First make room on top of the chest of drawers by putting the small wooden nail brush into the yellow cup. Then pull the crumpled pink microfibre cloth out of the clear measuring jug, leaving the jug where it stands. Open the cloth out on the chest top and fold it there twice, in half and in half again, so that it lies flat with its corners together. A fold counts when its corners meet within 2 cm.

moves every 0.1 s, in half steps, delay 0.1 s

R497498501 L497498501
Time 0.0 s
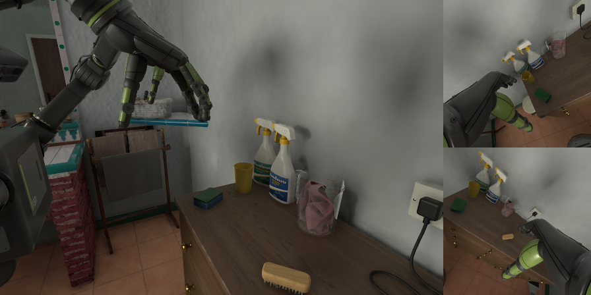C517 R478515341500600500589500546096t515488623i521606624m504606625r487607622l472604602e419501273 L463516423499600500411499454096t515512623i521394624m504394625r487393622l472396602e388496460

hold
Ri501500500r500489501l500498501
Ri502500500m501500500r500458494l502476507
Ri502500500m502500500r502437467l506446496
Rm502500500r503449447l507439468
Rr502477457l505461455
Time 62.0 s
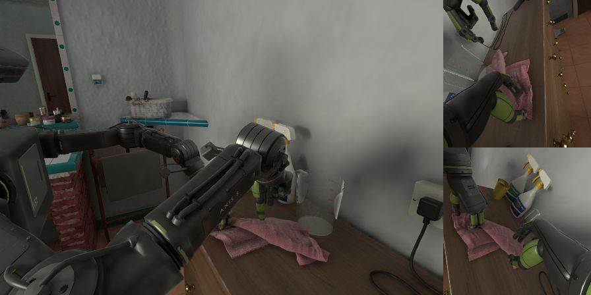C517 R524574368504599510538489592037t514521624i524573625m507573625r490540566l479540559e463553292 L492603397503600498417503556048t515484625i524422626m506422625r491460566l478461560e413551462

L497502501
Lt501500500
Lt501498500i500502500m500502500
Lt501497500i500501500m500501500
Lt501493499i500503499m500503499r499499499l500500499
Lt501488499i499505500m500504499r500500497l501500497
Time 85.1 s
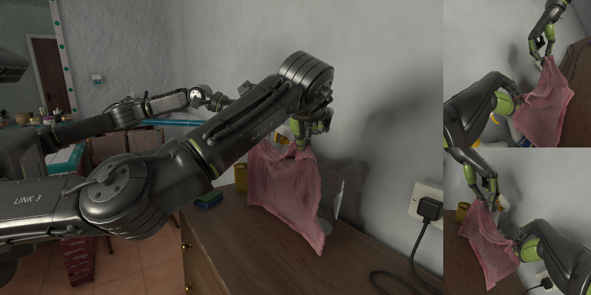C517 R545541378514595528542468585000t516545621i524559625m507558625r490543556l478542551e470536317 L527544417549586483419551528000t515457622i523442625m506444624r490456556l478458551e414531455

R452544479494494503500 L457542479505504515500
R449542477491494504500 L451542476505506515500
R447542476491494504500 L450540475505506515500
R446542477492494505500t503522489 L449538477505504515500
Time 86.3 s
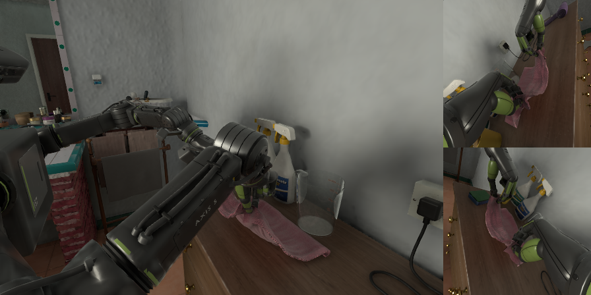C517 R512574362505599512532488594000t516545622i524559625m507558625r490543556l478542551e457554281 L495575401519598492411521540000t515458623i524443625m506444624r490456556l478458551e408533467

R453550482494496503500 L457550479506504510500m499513494e503506499
R456550481494496503500 L458550480504502509500t503474487e504504498
R459552483494496503500 L460550481504502509500e505508496
R461552484495498501500 L462550482504502509500m500513493e505512496
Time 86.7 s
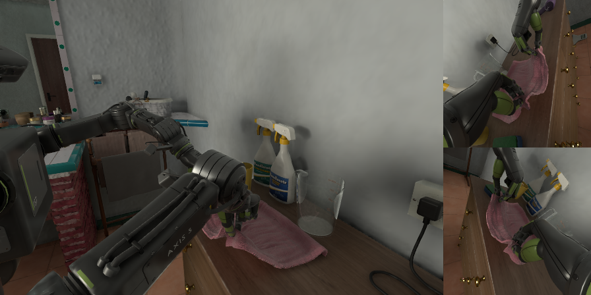C517 R504584358503600507530492595000t516545622i524559625m507558625r490543556l478542551e452555275 L487584397513599494410514542000t516458623i525444625m505445624r490456556l478458551e408534467

R462550485495498501500 L465550484504502509500
R466548487 L469546486503502506500
R471544490497498501500 L474542489501502505500i495515494
R477536491 L480536491502500504500t502473487
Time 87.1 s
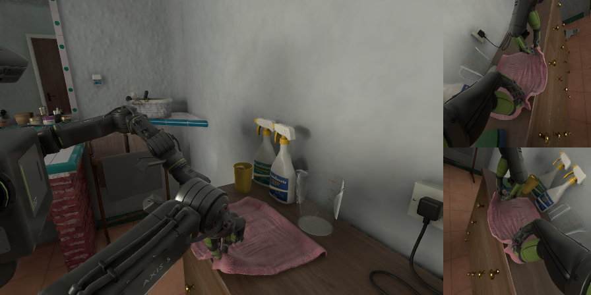C517 R497595354502600504528496596000t516545622i524559625m507558625r490543556l478542551e446556270 L480595394507600497410507544000t517459623i525444625m508445624r490456556l478458551e409537467

R482526494 L485526494
R488518497 L489516496501500503500
R494508499 L494506499i497516493
hold
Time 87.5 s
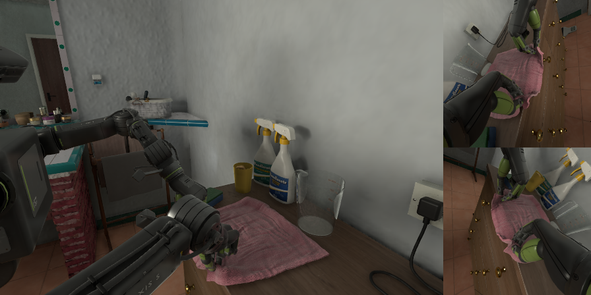C517 R494601353502600504528496596000t516545622i524559625m507558625r490543556l478542551e444556268 L477601392504600498410505544000t516458623i524444626m508445624r490456556l478458551e410540466

L497498501m497513493
hold
Lm498514493
hold
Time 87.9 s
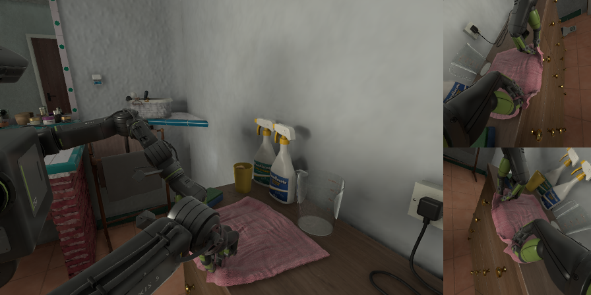C517 R494601353502600504528496596000t516545622i524559625m507558625r490543556l478542551e443556267 L477601392504600498410505544000t516458623i525444625m505445624r490456556l478458551e410540466

R500496500
hold
Lt502472486
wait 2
R496494500 L496494500499500497500
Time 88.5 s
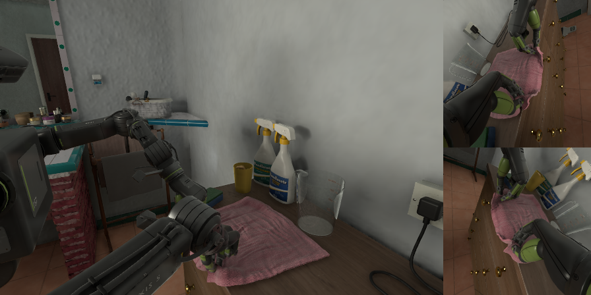C517 R494601353502600504528496596000t516545622i524559625m507558625r490543556l478542551e443556268 L477601392504600498410505544000t517458623i525444625m508445624r490456556l478458551e410540466

R494488499 L491488499
R489480498500502500500 L488480497499498497500
R488474497500504500500 L486476496
R489468496500504500500 L486470496498498499500
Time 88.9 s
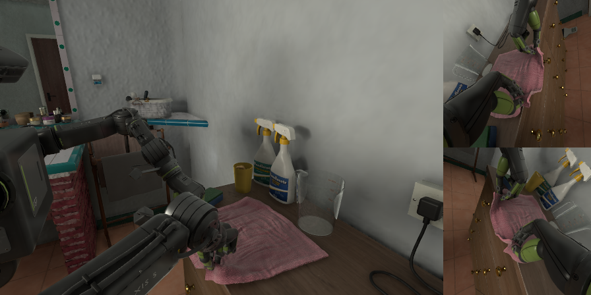C517 R493599352501600504529496596000t516545622i524559625m507558625r490543556l478542551e443555267 L476598392506600498410507543000t517458623i526444625m508445625r490456556l478458551e409539467

R490466497500504500500 L487466495498498499500e496476500
R491468499503504499500 L490466497499496497500
R494470499 L492470498
R496476500500502500500 L495478501
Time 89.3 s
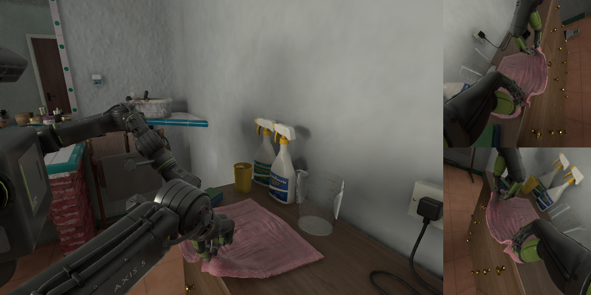C517 R492592352502600505532495595000t516545622i524559625m507558625r490543556l478542551e441554266 L474592391507600497409508541000t517458623i526444625m508445625r490456556l478458551e408534467

R497482501500502500500 L496484502498500499500
L497490501
R497494501
hold
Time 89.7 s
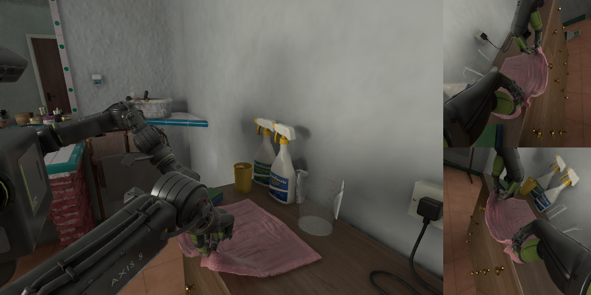C517 R491589352502600505533495594000t516545622i524559625m507558625r490543556l478542551e441553266 L474589391508600496409509541000t517458623i526444625m508445625r490456556l478458551e407533468

hold
hold
R499498502
R504492505 L502492504
R509484508501502498500 L508486507501498498500
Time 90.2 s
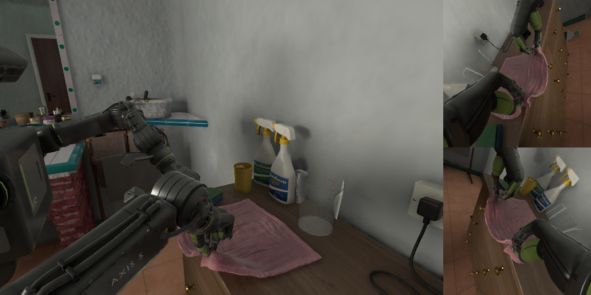C517 R492589352502600505533495594000t516545622i524559625m507558625r490543556l478542551e441553266 L474589391508600496409509541000t517458623i526444625m508445625r490456556l478458551e408533468

R521474512 L516480512499498497500
R529468517501502498500 L522474513
R538464522503502499500 L533472519498498499500
R546464525503504499500 L538470522499496497500
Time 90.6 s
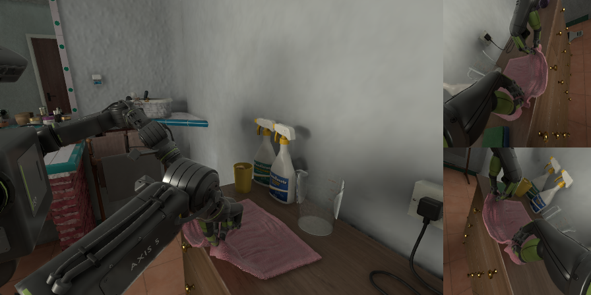C517 R498583355503600506534493594000t516545622i524559625m507558625r490543556l478542551e447554271 L480584394509600496409510540000t517458623i526444625m508445625r490456556l478458551e407532467

R551466528e541496540 L543472525499496497500
R553472529501504498500e539496544 L545476526499496497500e505494487
R556478531 L547484527499496497500
R556488531503504499500 L548490528
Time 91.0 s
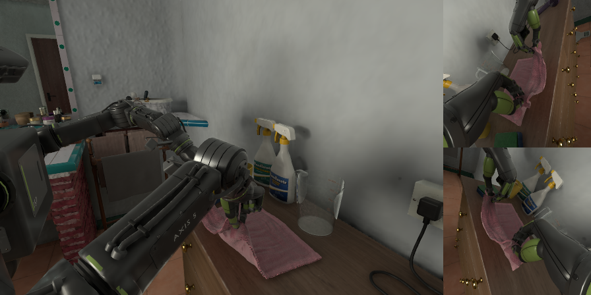C517 R509578361503600507536492593000t516545622i524559625m507558625r490543556l478542551e454554278 L489580399510599496408511537000t517458623i526444625m508445625r490456556l478458551e408532466

R554498530504504498500 L548502528499498497500
R554508530502504497500 L549508531499496497500
R553518529501504498500 L545516526499496497500
R548524528501504498500 L543520525
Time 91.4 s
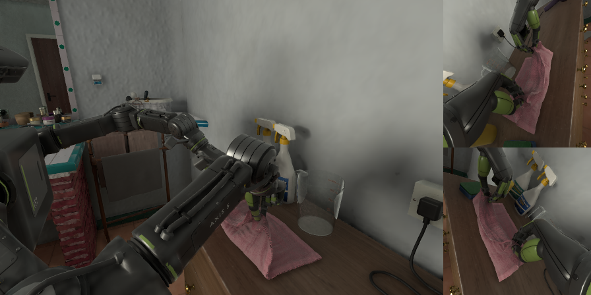C517 R522579367504600509538490592000t516545622i524559625m507558625r490543556l478542551e461555288 L500581405512599496407512535000t517458623i526444625m508445625r490456556l478458551e411535463

R545532526501504498500 L541528524499498497500
R541536524502506497500 L537532524
R540536523 L533532522499498497500
R536536521501504498500 L531532518
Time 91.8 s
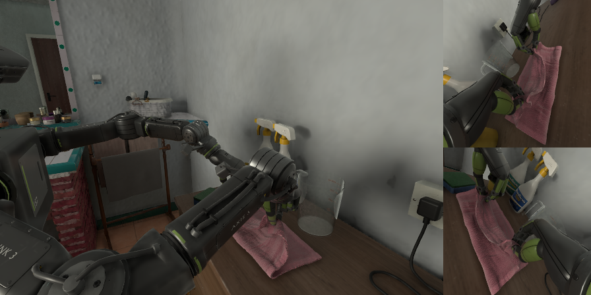C517 R532586373505599510542489590000t516545622i524559625m507558625r490543556l478542551e465558297 L509588410513599495407513534000t517458623i526444625m508445625r490456556l478458551e414542459

R531536518503504499500 L528534516501498498500
R526536515 L524532514
R521532512501502498500 L518528513500498500500
R516526512501502498500 L513524510
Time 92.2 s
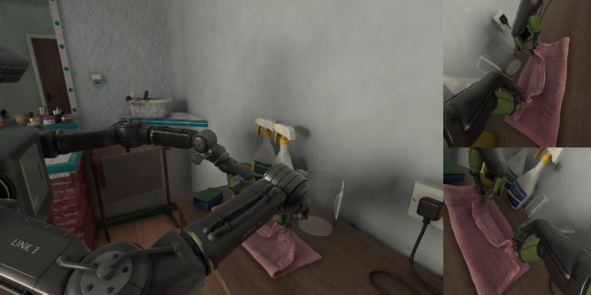C517 R539596377505599511543488589000t516545622i524559625m507558625r490543556l478542551e468562306 L516596413513599496406514533000t517458623i526444625m508445625r490456556l478458551e417549453

R511518509e504502516 L508518507
R506512506 L501512505
R502504501 L498504503
hold
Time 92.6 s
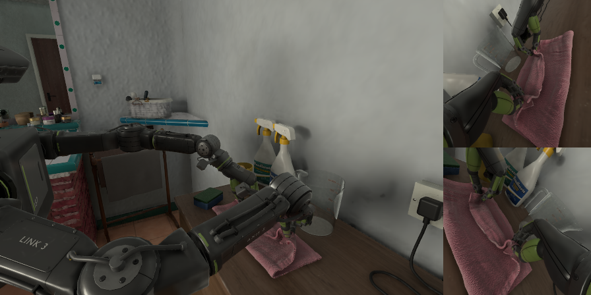C517 R542599378505599511544488589000t516545622i524559625m507558625r490543556l478542551e469562308 L518599414513599495406514532000t517458623i526444625m508445625r490456556l478458551e418552451

hold
hold
R482486494 L485486494
R469474489 L472476488
R460464481 L460464486
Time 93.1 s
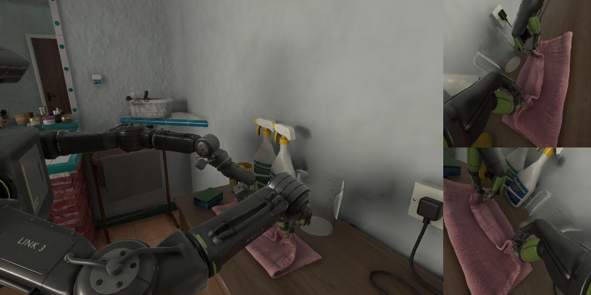C517 R540598377506599511544487589000t516545622i524559625m507558625r490543556l478542551e468562306 L516598413513599496406514532000t517458623i526444625m508445625r490456556l478458551e417551452

R455460478 L457462482
R455458478 L457458482
R456458481 L458460480
R461462484 L462462482
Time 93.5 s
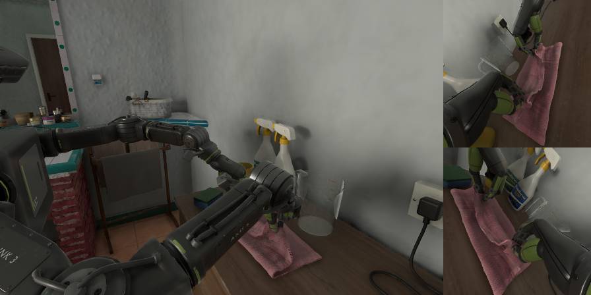C517 R531590372506599511544487589000t516545622i524559625m507558625r490543556l478542551e465560296 L508590409513599496406514532000t517458623i526444625m508445625r490456556l478458551e414545459

R470468487 L470470487
R490490497 L491490499
R511512509 L511512509
R526526515 L524528514
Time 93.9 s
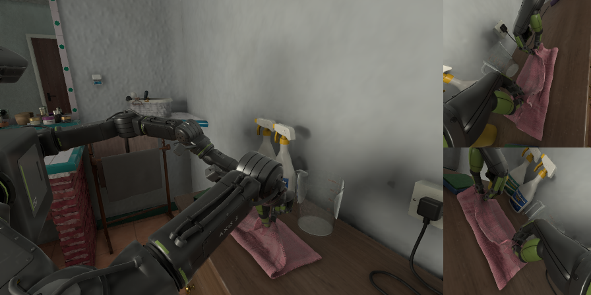C517 R527586370506599511544487589000t516545622i524559625m507558625r490543556l478542551e463558292 L504586408513599496406514532000t517458623i526444625m508445625r490456556l478458551e412541462

R531530518 L529532517
R528532516 L526532515
R524530514 L522528513
R521526512 L520526514
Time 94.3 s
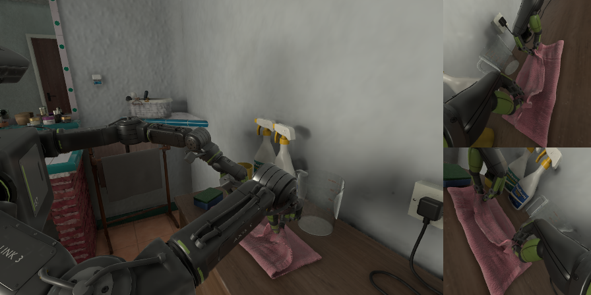C517 R534593374505599511544488589000t516545622i524559625m507558625r490543556l478542551e465561298 L511593411513599495406513532000t517458623i526444625m508445625r490456556l478458551e415547459

R521524512 L520524514
R519520511 L518522513
R517516510 L514516511
R508508507 L507508509
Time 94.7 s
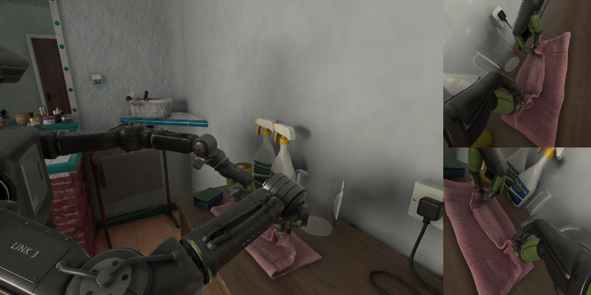C517 R539599376505599511544488589000t516545622i524559625m507558625r490543556l478542551e467563304 L515599413513599495406514533000t517458623i526444625m508445625r490456556l478458551e416551455

R501500503
L496498500
hold
hold
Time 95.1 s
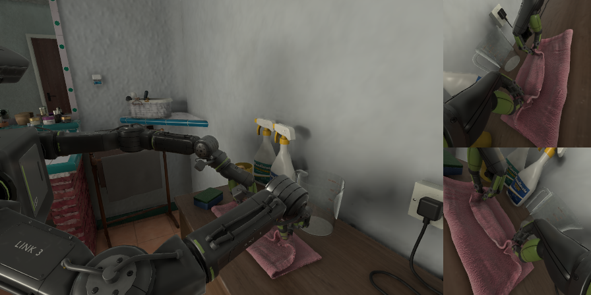C517 R540600377506599511544487589000t516545622i524559625m507558625r490543556l478542551e468564305 L516600414513599496406514532000t517458623i526444625m508445625r490456556l478458551e417553453

R496498500t502518491i498487495m499488494 L496498500t502475488i495514494m497512494r500501501l500500501
R494498499t502517493m499489495e499496497 L492498498t500487495i496508497m498506497r500502503
R492498498t501511496i498490497m499491497r500499502l500499501e499494495 Lt499500500i498501499m499500500r500501505l501501504
Rt500499500i499497499m499497499r500499504l500499503 L491496499t499508501i500496500m500495501r500502506l501502505
R496496500t499490502i499501500m500501500r500498508l501497506 Lt499508501m500494501r500501504
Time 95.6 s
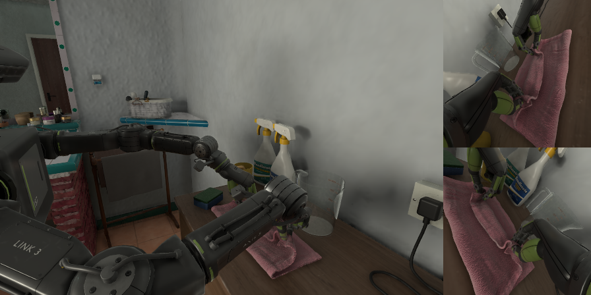C517 R539600376506599511544487589000t516545622i524559625m506558625r490542556l478541551e467563304 L516600414513599496406514532000t516459624i524443626m507445625r490458559l478458552e417552454

Rt499489502m500502500l501498507 Lt499508501i500497500
Rt499490502i500501500 Lt500503500m500498500r500500502l500500502
Rt500493501i500503500m500504500r500500502 Lt500503500i500497500m500498500
Rt500497500r500500502 Lt500501500i500498500r500500502l500500502
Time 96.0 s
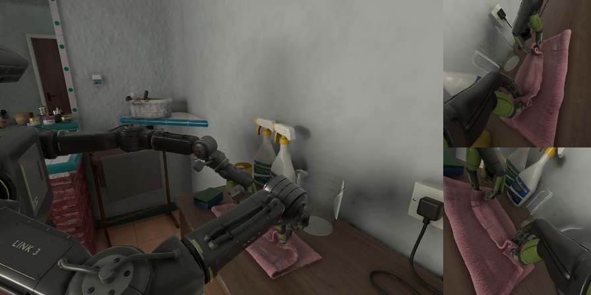C517 R539600376506599511544487589011t515534624i523560625m506560625r490540564l479539558e467563304 L515600414513599496406514532013t515468625i524440625m507439626r490459563l479460557e416552455

R496498500m500502500 Lr500500502
hold
Rt500498500i500503500m500502500 Lt500502500i500497500m500497500l500501501
hold
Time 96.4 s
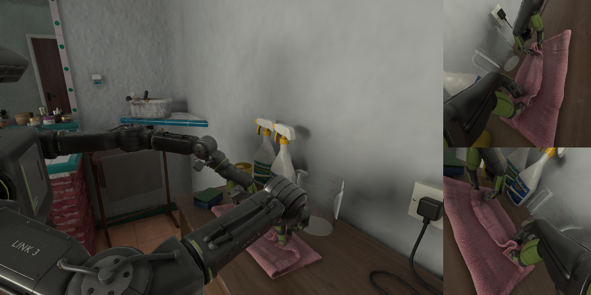C517 R539600376506599511544487589016t515531624i523562625m506563625r490540566l479539559e467563304 L515600414513599496406514532016t515469625i524438625m507437626r490459566l478460559e416552455

Lt500502500i500498500
Rm500501500
Rt500497500i500502500m500503500 Lt500503500i500498500m500498500
hold
Ri500502500 Li500498500
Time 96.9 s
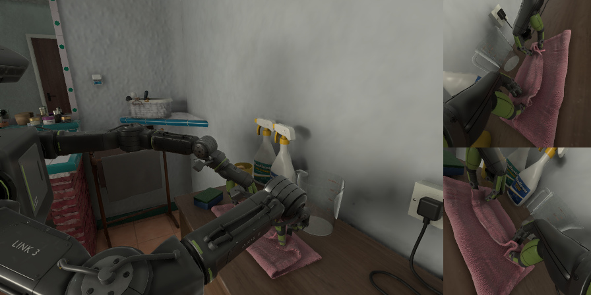C517 R539600376506599511544487589022t515529624i523565625m506565625r490540566l479539559e467563304 L515600414513599496406514532022t515471625i524435625m507434626r490459566l478461559e416552455

hold
R499496502 L498498503
R510496499 L505498512
R521498496 L513498522
R524498495 L519498527
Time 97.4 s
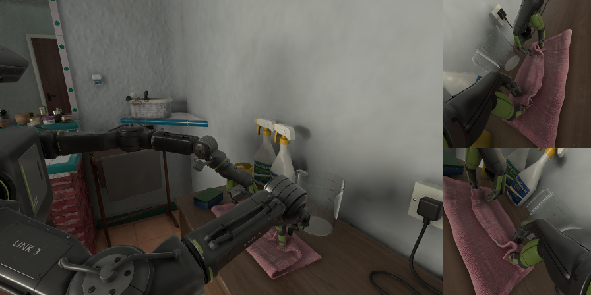C517 R540600376506599511544487589026t514526624i523567625m506567625r490540566l479539559e468563305 L516600415513599496406514532025t515473625i524433625m507433626r490459566l478461559e417552454

R524498495 L519498530
R525492494 L518496532
R521484496 L518490529
R512464495 L511470520
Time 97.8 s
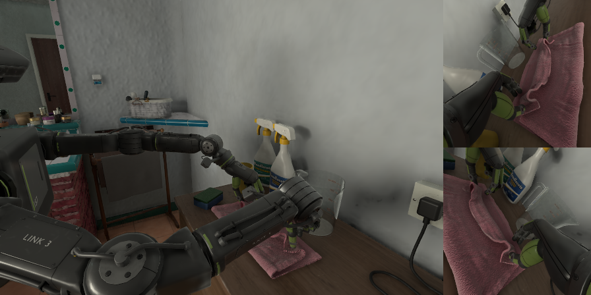C517 R547599375505599511544487589026t514526624i523567625m506567625r490540566l479539559e470561312 L521600422513599495406514532025t515473625i524433625m507433626r490459566l478461559e419554447

R502446492t501499500i500501500m500501500 L502448513
R490438485499494497500 L491434507
R482442475498488499500t500497500i500503500m500503500 L481432505499502497500
R474448466500480500500t500497500m500503500 L464432502498504496500e482468559
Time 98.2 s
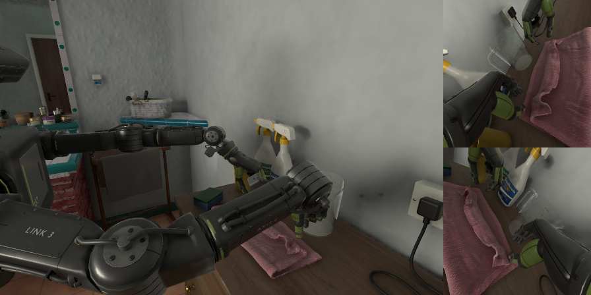C517 R547590373506599511542487590027t515526624i523568625m506568625r490540566l479539559e470557312 L523591424513599496406514532025t515473625i524433625m507433626r490459566l478461559e419550446

R469454458500472500500t500496500i500504500m500504500 L451436501498506496500e471466573
R469466461500474500500 L449450500499506497500
R475474467500480500500 L461462500499506497500
R485484482500488500500 L478478498
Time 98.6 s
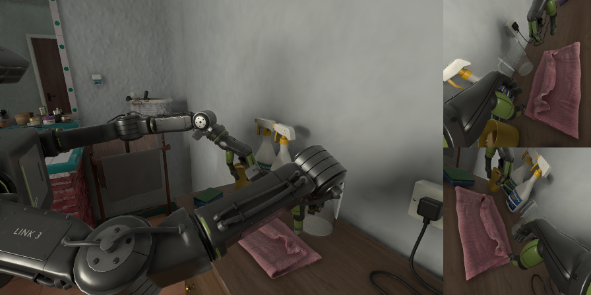C517 R542581365504599512526487596035t515522624i524572625m506572625r490540566l479539559e469554308 L515578424516599494408517536025t515473625i524433625m507433626r490459566l478461559e413543460

hold
hold
hold
R483508506 L490510489
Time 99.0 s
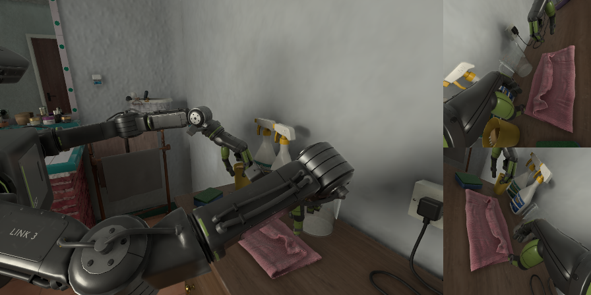C517 R541579362503599512521487597036t515522624i524573625m506572625r490540566l479539559e469553307 L512576424516598494409517537025t515473625i524433625m507433626r490459566l478461559e412542463

R469522510497500501500 L485522475
R456534511e485520459 L477536461501500503500
R451540513e481522454 L473546452
R455544513 L473552452501500503500
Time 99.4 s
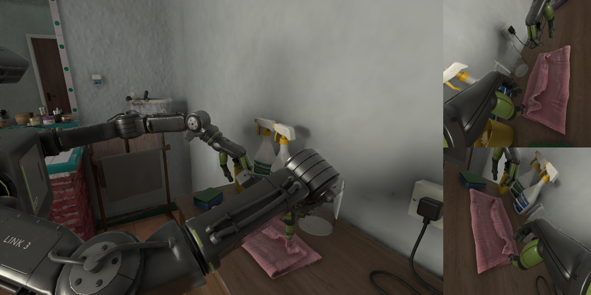C517 R536584364503599511521489597036t515522624i524573625m506572625r490540566l479539559e467557302 L510580419515599494409516537025t515473625i524433625m507433626r490459566l478461559e412543464

R465548512499500502500 L476554458501500503500
R480548511 L484552472
R494548510 L494550487
R510534511501502498500 L507542500
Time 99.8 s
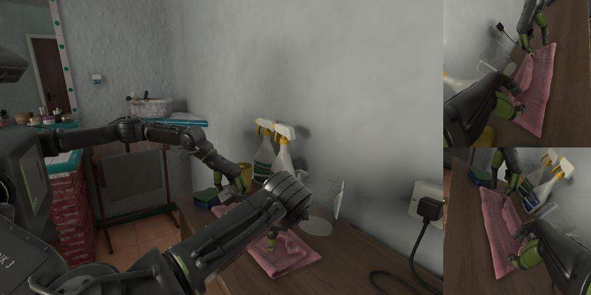C517 R528595366502599510521489597036t515522624i524573625m506572625r490540566l479539559e464562295 L505592410513599494408515537025t515473625i524433625m507433626r490459566l478461559e412547463

R522516513500506500500 L517532507
R530502516500506500500 L523516516
R532498517498506499500 L528504523
R533496515499506497500 L531496525
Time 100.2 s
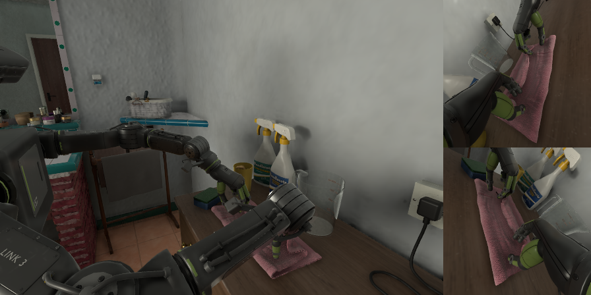C517 R533600369502599511524489596036t515522624i524573625m506572625r490540566l479539559e466564300 L509600411513599494408514537025t515473625i524433625m507433626r490459566l478461559e414552461

R534496513501508498500 L531496523
R534496509500508500500 L530496524
R533496508500508500500 L528498528
R531496507500510500500 L526498531
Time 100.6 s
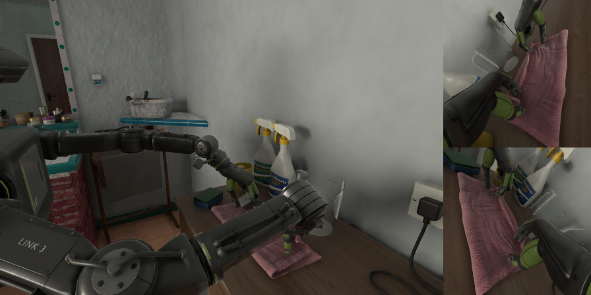C517 R541600371503599510529489595036t515522624i524573625m506572625r490540566l479539559e469563309 L516600416513599494408514537025t515473625i524433625m507433626r490459566l478461559e416554454

R529496506499508497500 L523498532
R517498503499504497500 L517498526
R502496501500502500500 L515496523
R496496500 L509496517502500501500e516484414
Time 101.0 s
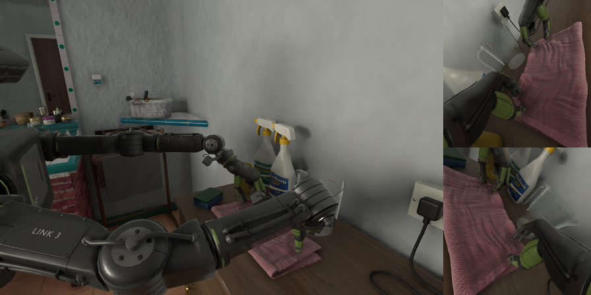C517 R547600373504599510534489593036t515522624i524573625m506572625r490540566l479539559e471561316 L522600423513599494408515537025t515473625i524433625m507433626r490459566l478461559e419555446

L498498508e509486438
hold
hold
L494498503
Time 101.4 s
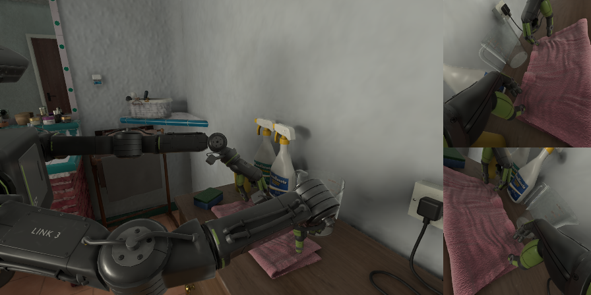C517 R547600372504599510534489593036t515522624i524573625m506572625r490540566l479539559e471561316 L524600425513599495408514538025t515473625i524433625m507433626r490459566l478461559e421552434

hold
R494494499 L494494499e499504513
R486490492498498499500 L487488499e490508557
R479486488 L478488498e487504578
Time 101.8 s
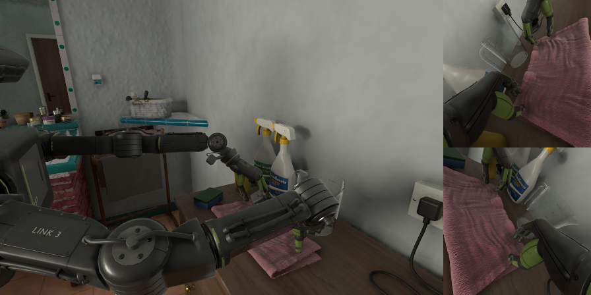C517 R547600372504599510534489593036t515522624i524573625m506572625r490540566l479539559e471561316 L524600425513599495408514537025t515473625i524433625m507433626r490459566l478461559e421553435

R473488486496494500500 L469490498499500502500e484500570
R471496485492486502500 L463492492501500505500
R475506483491484504500 L464498490504500509500
R483514490494490503500 L470504492505500512500
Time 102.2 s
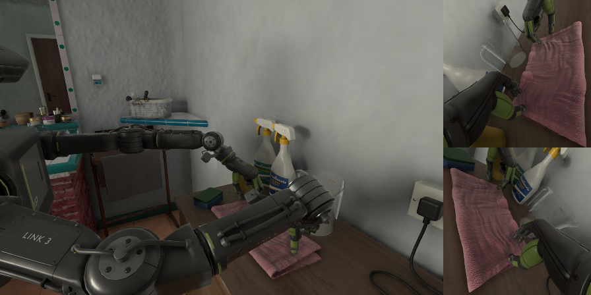C517 R543599369503600507529493595036t515522624i524573625m506572625r490540566l479539559e470561311 L519598424511599496408512537025t515473625i524433625m507433626r490459566l478461559e418553451

R488514493 L480508495
R488508493 L486512496502500504500
R484500491 L488512500
R483496490 L486506501
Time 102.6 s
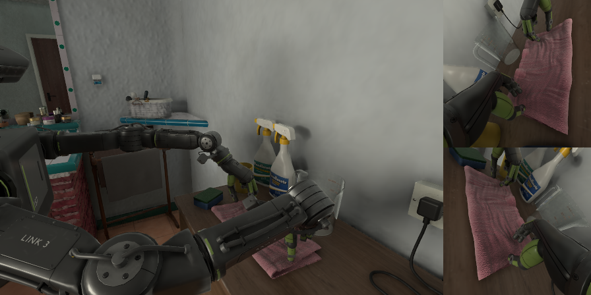C517 R540602367501600504525496597036t515522624i524573625m506572625r490540566l479539559e469562308 L515601423505600499407505537026t515473625i524433625m507433626r490459566l478461559e417553453

R484496488 L484500504
R484496488 L482498508
R486498492 L482496508
L483496506
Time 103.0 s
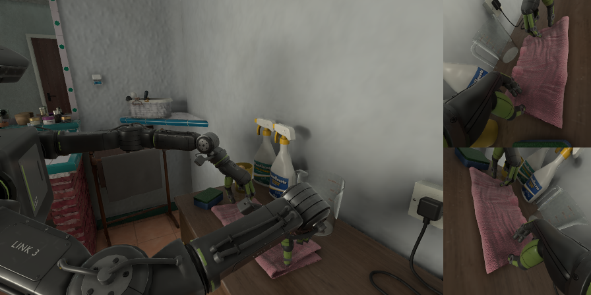C517 R537602364501600504525496597036t515522624i524573625m506572625r490540566l479539559e467563303 L512602424505600499407505537026t515473625i524433625m507433626r490459566l478461559e415553458

R496496500 L485498503
R497496501 L489498503
hold
hold
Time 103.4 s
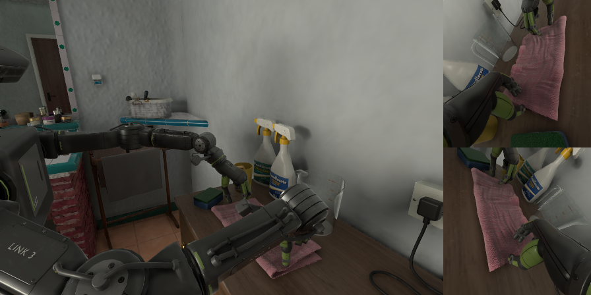C517 R537602364501600504525496597036t515522624i524573625m506572625r490540566l479539559e467563303 L510602424505600499407505537026t515473625i524433625m507433626r490459566l478461559e414552461

R506488501500498500500 L507486509498502499500
R517478503 L515478518498504496500
R529480506505494499500 L519486523496508491500
R534490506509490496500 L517502522494512487500
